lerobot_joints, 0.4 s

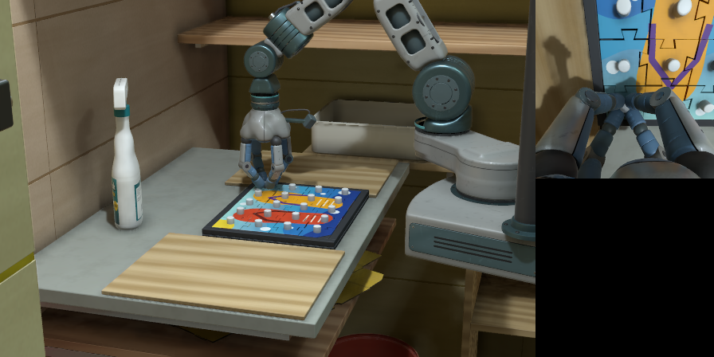R joints 31 -48 24 111 0 44 -44, 552 19 37, 0 -1 -100, 48 88 -1, 9, tips 0 -13 157, 14 0 157, 0 14 157, -14 0 157. Torso joints 549. Base. Camera -466 1528 614, 53 -79 -30, -83 -55 -2
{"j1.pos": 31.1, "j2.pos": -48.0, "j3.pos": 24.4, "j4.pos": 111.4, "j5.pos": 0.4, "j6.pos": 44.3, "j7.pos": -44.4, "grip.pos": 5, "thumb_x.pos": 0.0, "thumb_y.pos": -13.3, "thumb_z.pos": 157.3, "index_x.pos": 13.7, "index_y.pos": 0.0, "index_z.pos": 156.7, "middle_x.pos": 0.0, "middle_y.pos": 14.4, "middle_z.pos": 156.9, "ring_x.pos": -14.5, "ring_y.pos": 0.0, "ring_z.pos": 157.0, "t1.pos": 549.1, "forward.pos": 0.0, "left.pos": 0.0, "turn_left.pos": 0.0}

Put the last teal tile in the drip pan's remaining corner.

{"j1.pos": 31.1, "j2.pos": -48.0, "j3.pos": 24.5, "j4.pos": 111.4, "j5.pos": 0.3, "j6.pos": 44.2, "j7.pos": -44.4, "grip.pos": 16, "thumb_x.pos": 0.0, "thumb_y.pos": -22.7, "thumb_z.pos": 157.3, "index_x.pos": 22.1, "index_y.pos": 0.0, "index_z.pos": 157.1, "middle_x.pos": 0.0, "middle_y.pos": 23.4, "middle_z.pos": 157.1, "ring_x.pos": -23.6, "ring_y.pos": 0.0, "ring_z.pos": 157.2, "t1.pos": 549.0, "forward.pos": 0.0, "left.pos": 0.0, "turn_left.pos": 0.0}
